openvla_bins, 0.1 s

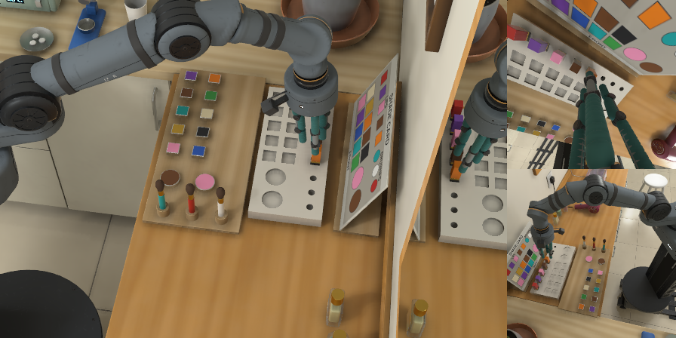R 122 -59 1722, 8 56 82, 91 29 -29, 31. Base. Camera 1477, 1 -58 -82

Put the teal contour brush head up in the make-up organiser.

114 127 118 128 128 128 62 128 128 128
